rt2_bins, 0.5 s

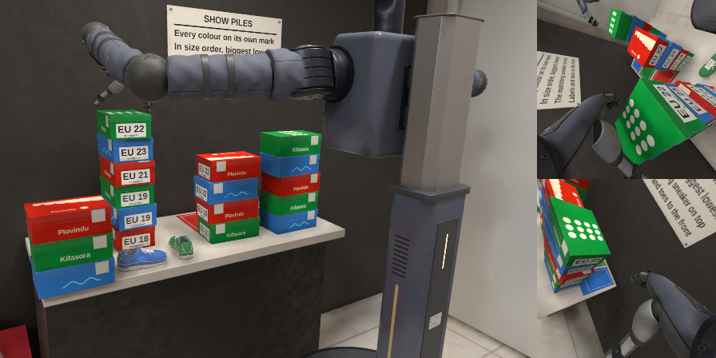R 424 -267 365, 7 -11 -99, 85 53 0, 96, tips 15 -25 116, 21 118 116, 4 120 117, -12 119 113, -27 112 96. L 587 464 404, 56 9 -82, -1 99 10, 96, tips 15 25 116, 21 -119 117, 4 -119 117, -12 -120 114, -28 -116 93. Base. Camera -664 855 508, 78 -57 -23, -58 -81 4

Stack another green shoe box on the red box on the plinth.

0 128 128 128 128 128 128 0 128 128 128 128 128 128 128 128 128 128 128 128 128 128 128 128 128 105 128 128 128 0 128 125 130 128 131 129 128 135 133 128 133 131 128 135 133 128 128 128
